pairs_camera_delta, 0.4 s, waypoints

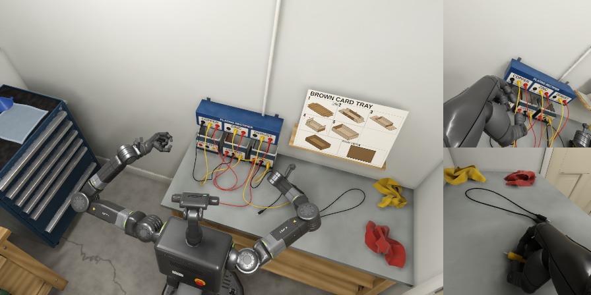R 430 256 1780, 39 24 89, 65 61 -46, 9, tips 17 30 107, 18 65 108, 7 43 74, -10 41 66, -21 39 59. L -230 -15 1540, 91 24 34, 1 81 -59, 10, tips 17 -29 106, 18 -65 108, 6 -43 74, -10 -40 66, -21 -39 59. Base. Camera 1602, -1 -59 -81

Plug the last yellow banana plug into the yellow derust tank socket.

R: position x=+0 y=+12 z=+13 rotation rx=-0.1 ry=+0.0 rz=+0.0 grip=+1 thumb thumb_x=+1 thumb_y=+0 thumb_z=+0 middle middle_x=+0 middle_y=+1 middle_z=-1 ring ring_x=+0 ring_y=+0 ring_z=-1 little little_x=+1 little_y=+0 little_z=+0 | L: position x=+0 y=+0 z=-1 rotation rx=+0.1 ry=+0.0 rz=+0.0 thumb thumb_x=+0 thumb_y=+0 thumb_z=+0 index index_x=+0 index_y=+0 index_z=+0 middle middle_x=+0 middle_y=+0 middle_z=+0 ring ring_x=+0 ring_y=+0 ring_z=+0 little little_x=+0 little_y=+0 little_z=+0 | base forward=+0 left=+0 turn_left=+0.0
